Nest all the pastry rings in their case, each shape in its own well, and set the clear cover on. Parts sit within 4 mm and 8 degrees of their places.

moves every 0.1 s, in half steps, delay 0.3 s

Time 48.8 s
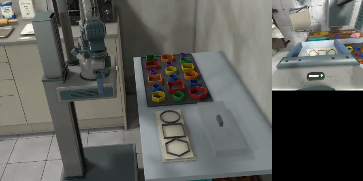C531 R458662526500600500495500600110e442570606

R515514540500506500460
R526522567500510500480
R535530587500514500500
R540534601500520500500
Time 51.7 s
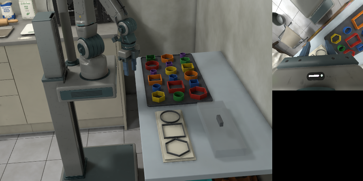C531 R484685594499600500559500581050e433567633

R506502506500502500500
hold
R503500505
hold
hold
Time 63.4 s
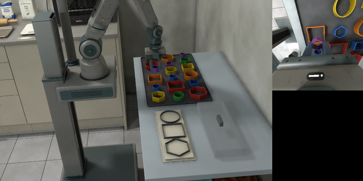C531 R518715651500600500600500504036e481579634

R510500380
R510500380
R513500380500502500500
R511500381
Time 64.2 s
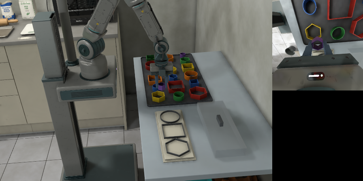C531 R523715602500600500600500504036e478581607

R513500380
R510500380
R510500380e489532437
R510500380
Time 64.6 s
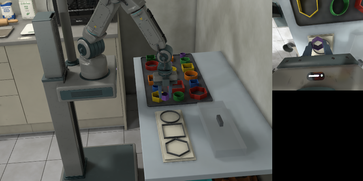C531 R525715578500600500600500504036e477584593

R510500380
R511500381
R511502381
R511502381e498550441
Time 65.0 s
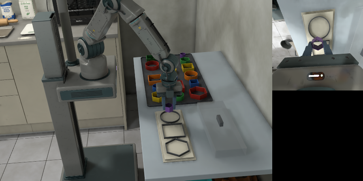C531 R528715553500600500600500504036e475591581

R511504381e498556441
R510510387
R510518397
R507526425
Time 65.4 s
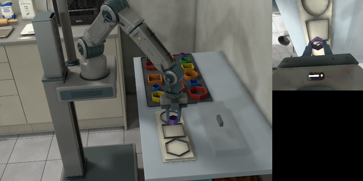C531 R530715529500600500600500504036e475600569

R504528456
R502518484
R499506496
R500500500
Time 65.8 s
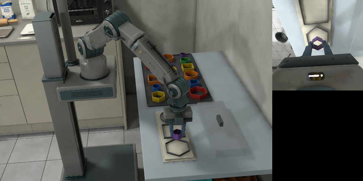C531 R532719510500600500600500504036e476612559

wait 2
R500508500
R497516499
R497524499
R497526499
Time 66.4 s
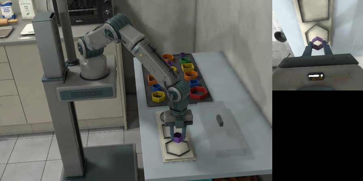C531 R532721509500600500600500504036e477615558

R500530500
R500532500
R500530500
R500522500
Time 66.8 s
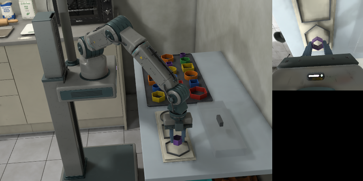C531 R532725509500600500600500504036e477617557

R500510500
hold
hold
R500500500500500500510
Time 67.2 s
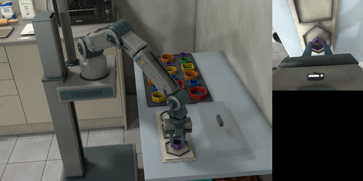C531 R532731509500600500600500504036e479620556

R500500500500500500508
hold
hold
R500496500
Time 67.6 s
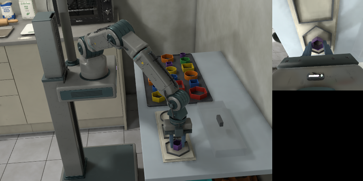C531 R532731509500600500600500504046e479620556

R501482502
R501464504
R501454519e486464515
R501454540500500500507
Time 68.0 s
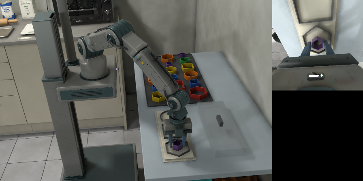C531 R532730509500600500600500504044e479620556

R504464570
R506474595
R506486609
R507492614
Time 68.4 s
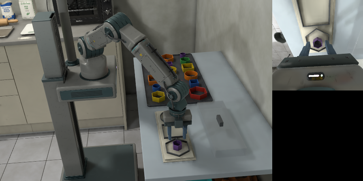C531 R532722514500600499600500504051e477614559

R508498615e509458549
R508498615
R505500615
R508498615
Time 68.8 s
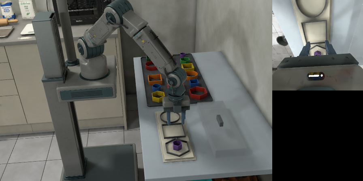C531 R533720536500600499600500504051e478602569

R508500615
R508500615
R505500615e516478552
R508498615
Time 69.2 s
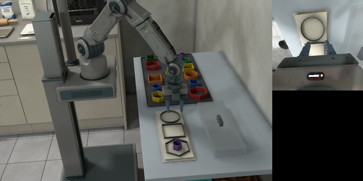C531 R535720560500600499600500504051e481595580

R507500614
R508500615
R506500616
R506500616
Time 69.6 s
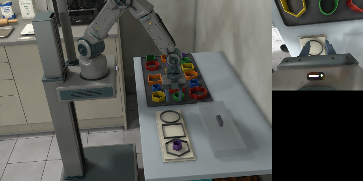C531 R536720583500600499600500504051e485590592

R508500615e516494556
R508500615
R507500614
R507500614
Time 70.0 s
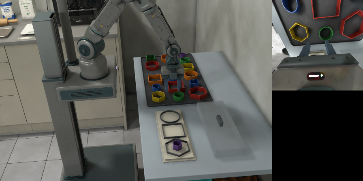C531 R537720607500600499600500504051e489587605

R508500615
R508500615
R508500615e513506559
R507500614
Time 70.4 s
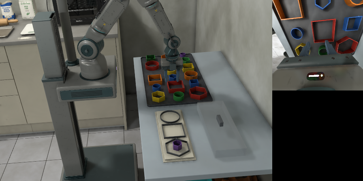C531 R538720630500600500600500504051e492587618

R507500614
R506500616
R508500615
R508500615
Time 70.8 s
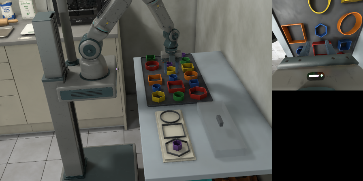C531 R539720653500600500600500504051e494588631

R507502614e510522558
R507504614e512526557
R507510606e515530558
R507518596e515534558
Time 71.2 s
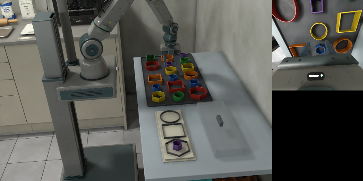C531 R540720677500600500600500504051e496591645

R505526569e513532544
R502528539e512526528
R500516514
hold
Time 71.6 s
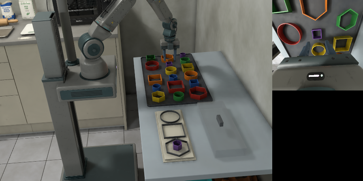C531 R541723698499600500600501504051e499597656

R500500500
hold
hold
R497518499
R494536499500498500500
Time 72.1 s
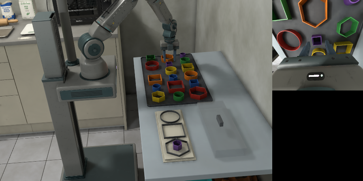C531 R541725701500600500600500504051e500601660

R494544499
R497536499
R499520498
hold
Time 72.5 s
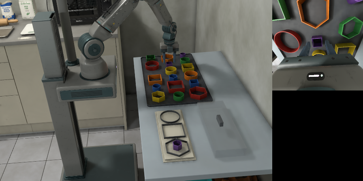C531 R541731701499600500600501505051e502604662

hold
R500500500500500500483
hold
hold
hold
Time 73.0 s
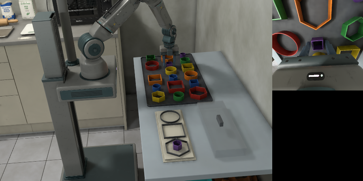C531 R541734701500600500600500505051e503605663

hold
R500500500500500500497
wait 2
R499480498
R501458497
R499438491
R499434481
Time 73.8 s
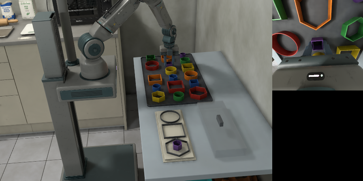C531 R541734701500600500600500505035e503605663

R498440461e475456456
R497450442e478460450
R493466418e479462444
R493478404e480466441
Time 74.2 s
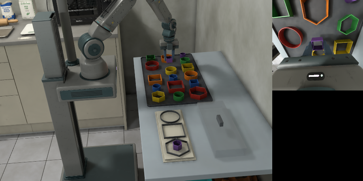C531 R540720697500600500600500505035e498596657

R491488390e485470438
R492496385e486476437
R493500382
R491500383
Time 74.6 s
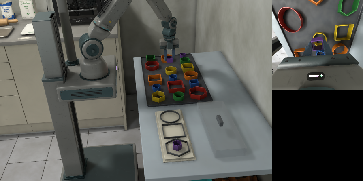C531 R539715681500600500600500505035e494591648

R490498381
R490500381
R491500383
R494500384e485494435
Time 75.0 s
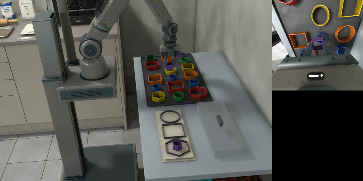C531 R538715658500600500600500505035e492586636

R491500383e486496432
R490500381
R491500383
R491500383
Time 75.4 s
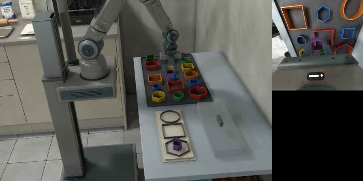C531 R537715634500600500600500505035e489584623

R493500382
R491500383
R491500383
R491500383e481512436
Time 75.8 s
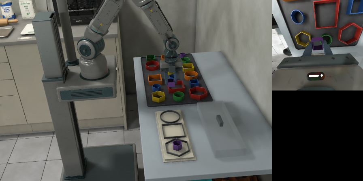C531 R535715610500600500600500505035e486584610

R493500382
R491500383
R491500383
R491500383
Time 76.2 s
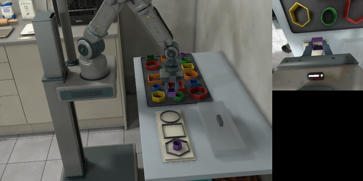C531 R533715586500600500600500505035e482586598

R491502383
R492504385e486530440
R493510389
R492518399
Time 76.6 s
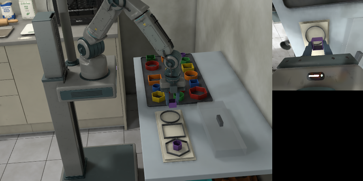C531 R532715562500600500600500505035e479590586

R495526428
R498528461
R500518486
R499506496
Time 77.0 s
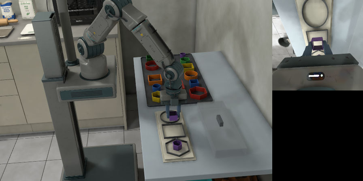C531 R531719539500600500600500505035e477598573

hold
hold
hold
R501512502
R501522502
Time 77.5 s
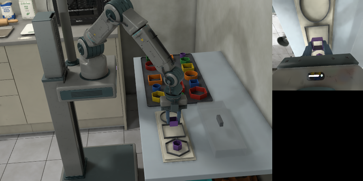C531 R530721537500600500600500505035e478600571

R500530500
R500530500
R500532500
R500530500
R500524500
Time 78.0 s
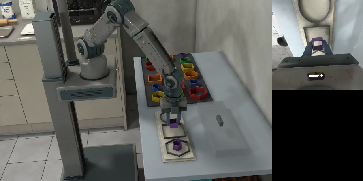C531 R531725537500600500600500505035e480602570

R498518501
R500510500
hold
hold
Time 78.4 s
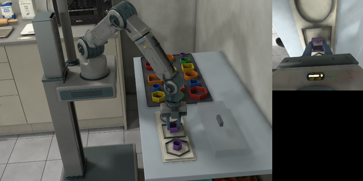C531 R531730537500600500600500505035e482606568

hold
R501500502500500500509
hold
hold
hold
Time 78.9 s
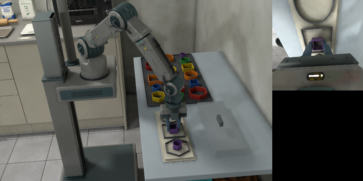C531 R531732537500600500600500505035e482606568

R500490500
R500472500
R502456511
R505450528e483466521
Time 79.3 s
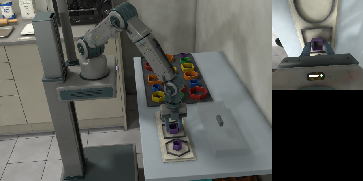C531 R531731537500600500600500505044e482606568

R511456555500500500506
R515468579
R519480603
R523490612
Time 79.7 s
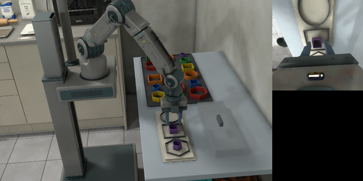C531 R531723541500600499600500505044e480602571

R522496615
R522500615
R521500616
R524500617e521488553
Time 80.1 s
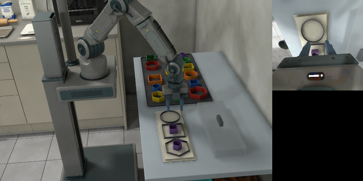C531 R535720561500600499600500505050e482594582

R524500617
R522500615
R522498615
R524500617
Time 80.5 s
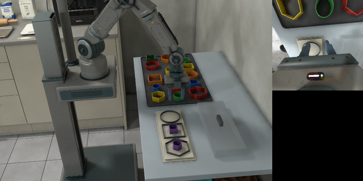C531 R539720585500600499600500505050e487591594

R524500617
R524500617
R522500615e521504556
R522500615
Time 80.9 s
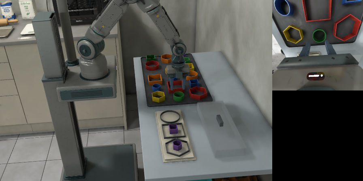C531 R544720609500600499600500505050e492590607

R522500615
R524500617
R524500617
R522500615
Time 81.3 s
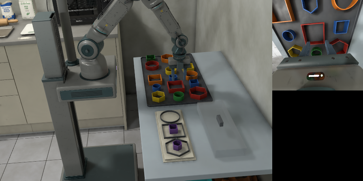C531 R548720632500600500600500505050e496590619

R522500615e518520558
R522500615e516524556
R522500615e518526558
R524500617e515528562
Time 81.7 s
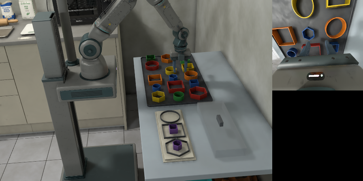C531 R552720656500600500600500505050e500593633

R524500617e517532564
R524500617e514536563
R524500617e514540563
R522500615e512544564
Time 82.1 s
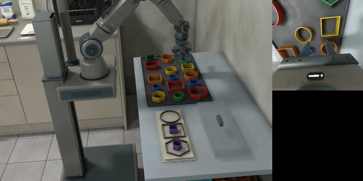C531 R557720680500600500600500505050e503598645

R522500615e510550565
R522502615e510556565
R521506614e510564565
R522512608e509570564
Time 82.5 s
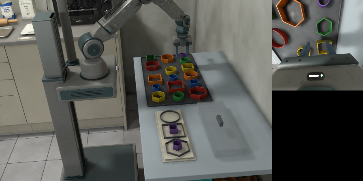C531 R561720704499600500600501505050e506607658

R518518587e508568555
R512524557e506554537
R506522527e503532519
R502512511e503514508
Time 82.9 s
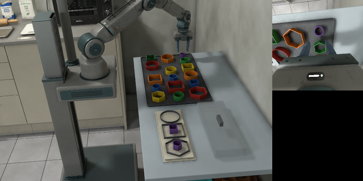C531 R565721726499600500600501505050e508619672

hold
hold
hold
hold
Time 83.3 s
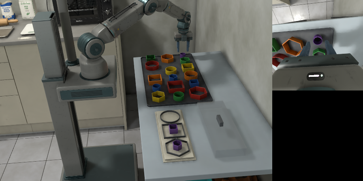C531 R566725732499600500600501505050e509627677

R499518498
R499538498
R499546498
R500538500
R500520500
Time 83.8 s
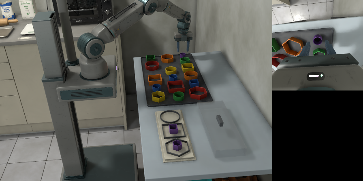C531 R566726732500600500600500505050e509628677

hold
hold
R500500500500500500483
hold
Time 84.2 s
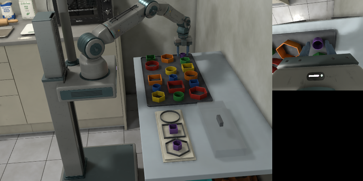C531 R566733732499600500600501505050e510632678

hold
hold
hold
R499500498500500500496
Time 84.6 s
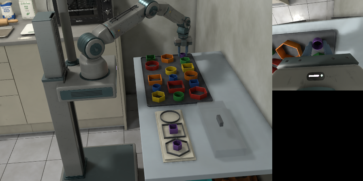C531 R566733732500600500600500505036e510632679

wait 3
R500480500
R502460499
R500440493
R496438483
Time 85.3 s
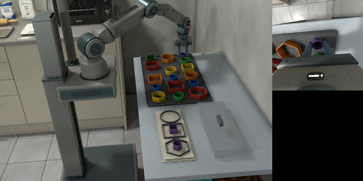C531 R566733732499600500600501505036e510632678

R491442465
R487452446
R482464423e489432445
R478476406e489432437
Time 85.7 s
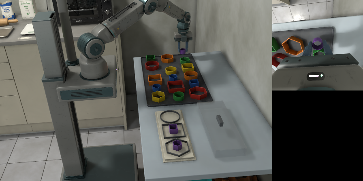C531 R566723730500600500600500505036e509625676

R475486396e485436435
R474494390e485442438
R474500387e485448438
R474500387e485454438
